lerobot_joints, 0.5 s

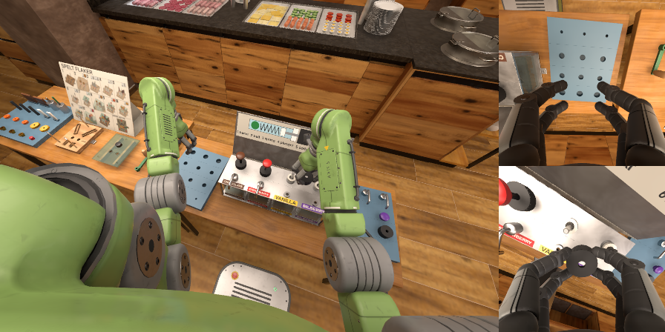R joints -17 -17 94 33 123 143 -159, 485 -79 235, 0 -1 -100, 49 -87 1, 28, tips 19 -22 146, 18 22 146, -18 22 146, -18 -22 146. L joints 28 -4 81 33 124 143 3, 486 416 230, 0 0 -100, 4 100 0, 44, tips 18 30 146, 18 -30 147, -18 -30 147, -18 30 147. Torso joints 772. Base. Camera 101 22 826, 52 15 -84, 28 -96 0
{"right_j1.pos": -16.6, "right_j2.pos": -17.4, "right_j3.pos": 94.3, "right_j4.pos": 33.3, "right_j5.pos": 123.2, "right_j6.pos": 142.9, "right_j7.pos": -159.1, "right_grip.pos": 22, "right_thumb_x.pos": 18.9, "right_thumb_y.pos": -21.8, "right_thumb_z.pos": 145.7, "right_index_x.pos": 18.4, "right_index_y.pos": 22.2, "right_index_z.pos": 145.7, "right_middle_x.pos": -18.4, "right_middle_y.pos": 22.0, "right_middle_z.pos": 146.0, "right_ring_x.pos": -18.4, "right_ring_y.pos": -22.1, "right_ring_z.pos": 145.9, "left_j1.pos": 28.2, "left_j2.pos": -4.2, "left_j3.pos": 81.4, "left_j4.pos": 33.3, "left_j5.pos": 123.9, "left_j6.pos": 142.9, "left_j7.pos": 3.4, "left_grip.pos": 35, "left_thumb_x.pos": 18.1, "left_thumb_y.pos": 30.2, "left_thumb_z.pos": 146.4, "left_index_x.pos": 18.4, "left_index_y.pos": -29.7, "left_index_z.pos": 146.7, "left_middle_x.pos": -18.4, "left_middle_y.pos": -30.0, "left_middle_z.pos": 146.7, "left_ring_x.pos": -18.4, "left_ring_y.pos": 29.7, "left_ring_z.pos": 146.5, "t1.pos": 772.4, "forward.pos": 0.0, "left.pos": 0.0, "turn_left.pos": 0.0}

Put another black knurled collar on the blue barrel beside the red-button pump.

{"right_j1.pos": -19.6, "right_j2.pos": -14.8, "right_j3.pos": 92.3, "right_j4.pos": 32.2, "right_j5.pos": 125.0, "right_j6.pos": 141.2, "right_j7.pos": -160.6, "right_grip.pos": 10, "right_thumb_x.pos": 18.4, "right_thumb_y.pos": -8.0, "right_thumb_z.pos": 141.0, "right_index_x.pos": 18.4, "right_index_y.pos": 1.8, "right_index_z.pos": 138.1, "right_middle_x.pos": -18.4, "right_middle_y.pos": 0.7, "right_middle_z.pos": 138.3, "right_ring_x.pos": -18.4, "right_ring_y.pos": -0.1, "right_ring_z.pos": 137.5, "left_j1.pos": 28.3, "left_j2.pos": -4.1, "left_j3.pos": 81.4, "left_j4.pos": 33.3, "left_j5.pos": 123.9, "left_j6.pos": 142.9, "left_j7.pos": 3.4, "left_grip.pos": 35, "left_thumb_x.pos": 18.1, "left_thumb_y.pos": 30.3, "left_thumb_z.pos": 146.3, "left_index_x.pos": 18.4, "left_index_y.pos": -29.8, "left_index_z.pos": 146.7, "left_middle_x.pos": -18.4, "left_middle_y.pos": -30.1, "left_middle_z.pos": 146.7, "left_ring_x.pos": -18.4, "left_ring_y.pos": 29.8, "left_ring_z.pos": 146.5, "t1.pos": 772.4, "forward.pos": 0.1, "left.pos": 0.0, "turn_left.pos": 0.0}
